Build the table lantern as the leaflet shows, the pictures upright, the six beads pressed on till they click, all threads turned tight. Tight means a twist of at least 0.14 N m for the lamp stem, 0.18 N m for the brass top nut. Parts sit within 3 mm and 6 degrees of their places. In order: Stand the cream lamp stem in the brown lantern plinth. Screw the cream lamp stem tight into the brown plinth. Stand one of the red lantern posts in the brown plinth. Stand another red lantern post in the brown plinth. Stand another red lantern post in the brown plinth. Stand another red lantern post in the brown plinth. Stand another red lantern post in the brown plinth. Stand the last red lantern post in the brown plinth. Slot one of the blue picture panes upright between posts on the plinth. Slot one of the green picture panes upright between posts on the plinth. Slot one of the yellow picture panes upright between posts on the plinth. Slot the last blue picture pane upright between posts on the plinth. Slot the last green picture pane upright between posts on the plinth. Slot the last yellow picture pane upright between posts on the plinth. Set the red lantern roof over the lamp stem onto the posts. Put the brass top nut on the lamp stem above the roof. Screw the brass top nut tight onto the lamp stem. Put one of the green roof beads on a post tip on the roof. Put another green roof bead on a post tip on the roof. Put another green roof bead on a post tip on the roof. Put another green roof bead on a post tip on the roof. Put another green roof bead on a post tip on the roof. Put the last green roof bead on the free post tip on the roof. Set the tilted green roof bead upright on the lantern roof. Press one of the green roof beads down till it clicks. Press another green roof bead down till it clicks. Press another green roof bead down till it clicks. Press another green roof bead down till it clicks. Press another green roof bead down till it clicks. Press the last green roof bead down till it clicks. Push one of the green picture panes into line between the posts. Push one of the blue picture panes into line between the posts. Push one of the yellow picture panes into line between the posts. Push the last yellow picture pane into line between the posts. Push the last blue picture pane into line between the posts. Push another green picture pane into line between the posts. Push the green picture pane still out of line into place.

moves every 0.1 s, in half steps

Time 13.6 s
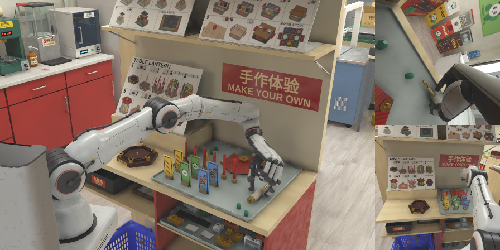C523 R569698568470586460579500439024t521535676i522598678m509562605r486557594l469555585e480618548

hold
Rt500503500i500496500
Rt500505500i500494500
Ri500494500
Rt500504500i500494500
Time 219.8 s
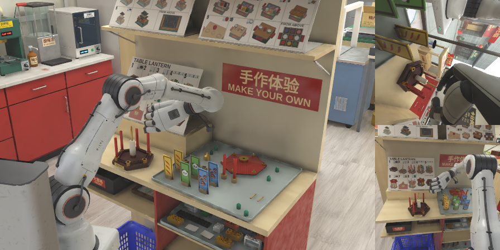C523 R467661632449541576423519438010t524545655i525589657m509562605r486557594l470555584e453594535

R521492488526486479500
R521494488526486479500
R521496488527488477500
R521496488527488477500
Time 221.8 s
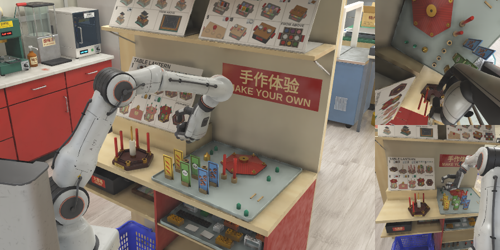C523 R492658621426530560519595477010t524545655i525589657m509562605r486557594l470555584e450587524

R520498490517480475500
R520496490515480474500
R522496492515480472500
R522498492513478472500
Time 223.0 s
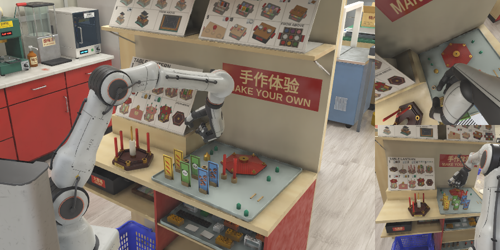C523 R507660614429562532570566527010t524545655i525589657m509562605r486557594l470555584e447584520

R518502491507478471500
R518502491505478472500
R516502491505476472500
R516502491504476470500
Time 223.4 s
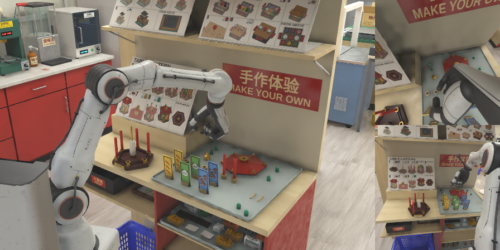C523 R512662612439576523576548544010t524545655i525589657m509562605r486557594l470555584e445583518

R516504491504478470500
R516504491504478470500
R516504491501478472500
R516506491501478472500
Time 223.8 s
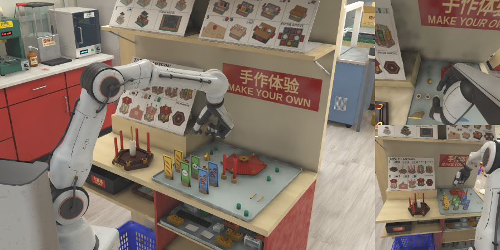C523 R517664610454587514575531558010t524545655i525589657m509562605r486557594l470555584e443582517

R516506491502478470500
R516506489500478469500
R514506488497478471500
R514508490497478471500
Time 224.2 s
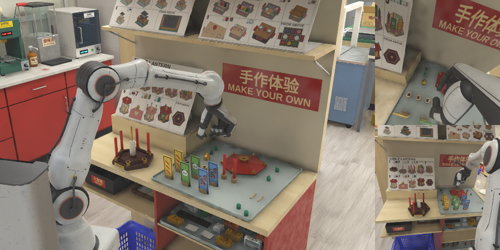C523 R522666607472596507569515571010t524545655i525589657m509562605r486557594l470555584e440580515

R514506490498478469500
R514508490497478471500
R514508490497480473500
R510506492498486479500
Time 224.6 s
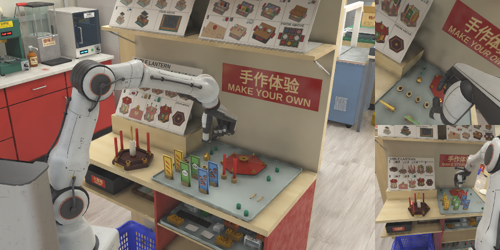C523 R527668605493600502558503582010t524545655i525589657m509562605r486557594l470555584e437579513

R505502495499490486500
R503500496
hold
R498498498500500500500
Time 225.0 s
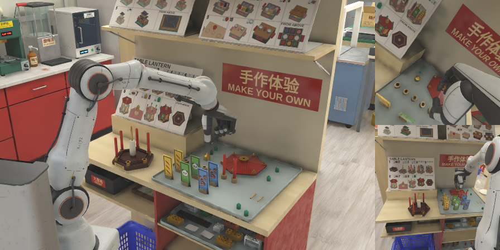C523 R528669605500600501554500584010t524545655i525589657m509562605r486557594l470555584e436578513

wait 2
Rt500496505i498506507
Rt500481518i496524519
Rt501458521i496545519
Rt499453513i499544509
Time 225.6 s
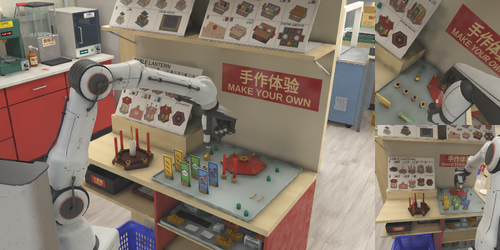C523 R528669605500600501554500584047t524522674i521618677m509562605r486557594l470555584e436578513

Rt498465502
Rt497483498i501513497
Rt498492498
Ri500504499
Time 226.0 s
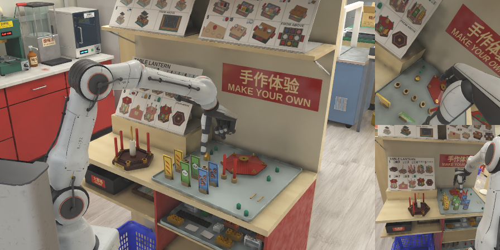C523 R528669605500600501554500584097t521486676i521647676m509562605r486557594l470555584e436578513

hold
hold
hold
R505496493500504500500t500508501i500497501
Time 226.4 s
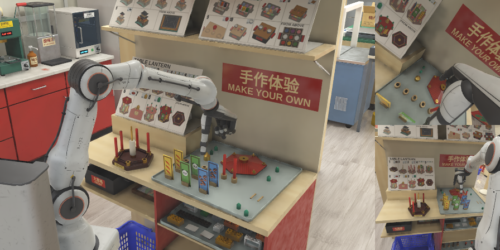C523 R528669605500600501554500584099t521485675i521649676m509562605r486557594l470555584e436578513

R515494486500508500500t500514502i500492502
R524492480500512498500t500516501i500489502
R529496477500514500500t500512500i500488501
R529496473500516500500t500511500i500489500
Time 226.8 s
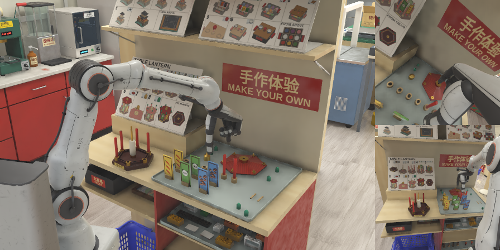C523 R534668600500600501562500578073t521504677i521634678m509562605r486557594l470555584e436578512

R529498475500516500500t500512500i500490500
R519502483498510498500t500514500i500490500
R510510492498506498500t500511500i500489500
R503508496t500509500i500490500
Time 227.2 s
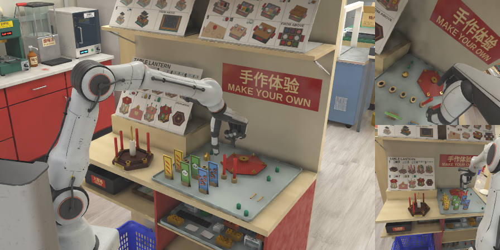C523 R538669597500600501568500574050t521520677i522619678m509562605r486557594l470555584e437579512

R501504496t500508500i500490500
R498500498500500500500t500508500i500489500
Rt500509500i500488500
Rt500509500i500487500
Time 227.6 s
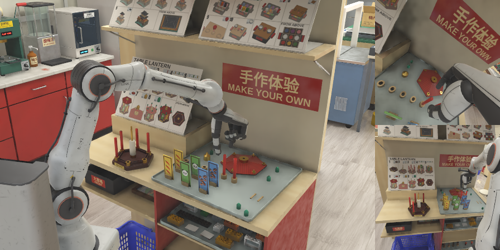C523 R538670597500600501568500574032t521530677i522605678m509562605r486557594l470555584e438579512

Rt500510500i500487500
Rt500510500i500486500
Rt500511500i500488500
Rt500505500
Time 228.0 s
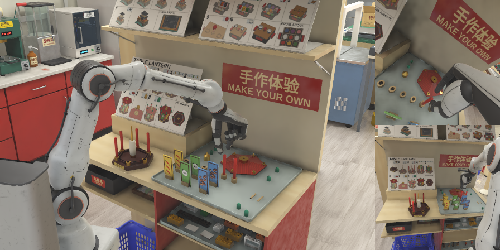C523 R538670597500600500568500574011t521543677i522588679m509562605r486557594l470555584e438579512

Rt500504500
Rt500502499i500497499
Rt500503500i500499500
hold
Ri500501500
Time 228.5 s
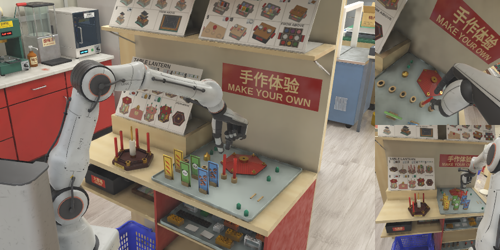C523 R538670597500600500568500574006t522547677i522586679m509562605r486557594l470555584e438579512

hold
hold
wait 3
R500518498
R502536498
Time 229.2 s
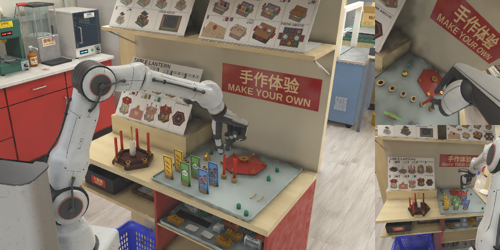C523 R538672597500600500568500574006t522547677i522586678m509562605r486557594l470555584e438579512

R502542498
R500534498
R498520498
hold
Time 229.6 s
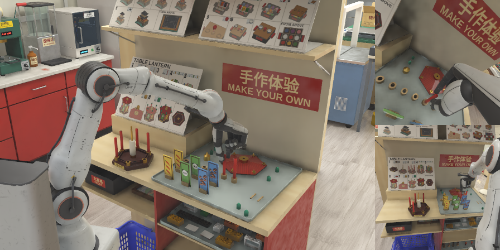C523 R539679597500600500568500574006t522547677i522586678m509562605r486557594l470555584e440580514

hold
Rt500504500i500497500
Rt500506500i501495500
Rt500506500i501495500
Rt500506500i501495500
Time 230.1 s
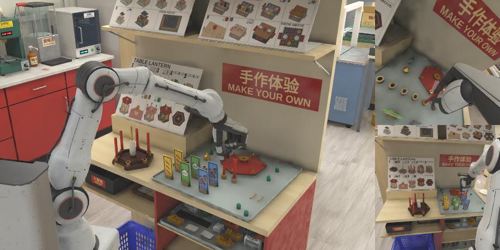C523 R539679597500600500568500574000t522551677i523582679m509562605r486557594l470555584e440580514

Rt500503499i500497499
Rt500506497i500493497m500500497r500500497l500500498
Rt501510496i501490496m500499495r500500496l501500496
Rr500500496l501501496
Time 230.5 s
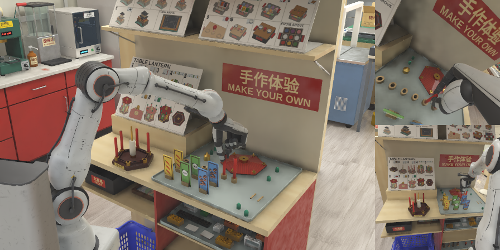C523 R539679597500600500568500574000t521552677i523581678m509562602r486557591l470555582e440580514

R498496500m500500495r500500496l501501496
R498480500m500500496r500500496l501501496
R498462500m500500496r500501496
R498456498m500500496r499501496l500501497
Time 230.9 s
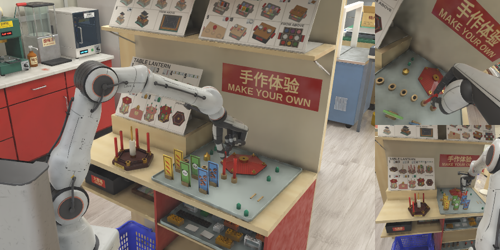C523 R539675597500600501568499574000t521552676i523581678m509562597r486557586l470557577e439579513

R498462498
R500476500t502510497m500500496r499501496l500501497
R500490500m500500496l500501497
hold
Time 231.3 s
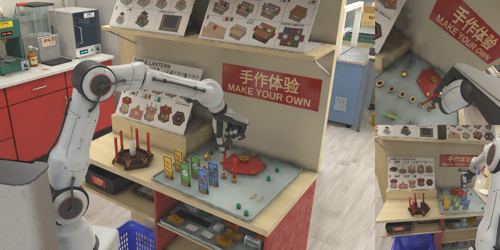C523 R539670597500600501568500574000t521553676i523581678m509562592r486558581l469558574e438579512

Rm500501497r500502498l500501499
R496496499
R491490502
R482486511
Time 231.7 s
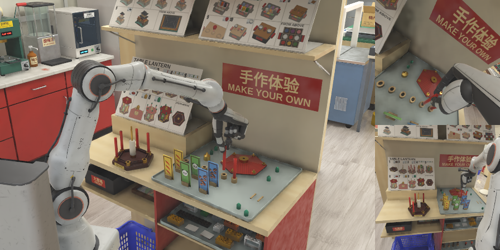C523 R538669597500600501568500574000t521553676i523581678m509563589r486560580l469559573e438579512

R463488526
R444494540
R427498553
R420498560500500498500
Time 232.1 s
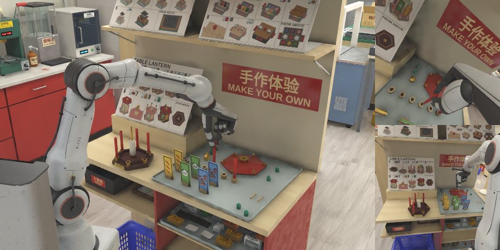C523 R527668606500600501568499574000t521553676i523581678m509563589r486560580l469559573e433577512

R418498560
R416498559
R410500554
R408498548502500500500
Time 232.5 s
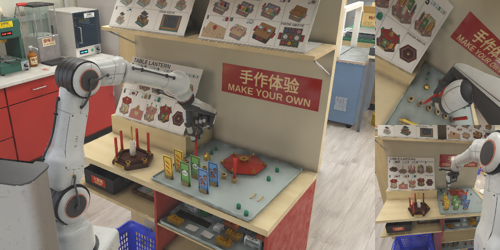C523 R508668619501600501568499573000t521553676i523581678m509563589r486560580l469559573e427576513

R406496535
R401498526
R397498515
R397498505502500500500
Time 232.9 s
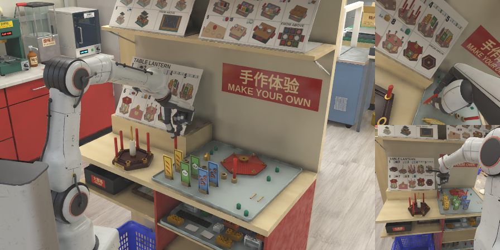C523 R486668626502600502568498573000t521553676i523581678m509563589r486560580l469559573e420575510

R396498493
R397498483
R400498477
R399498473500498502500
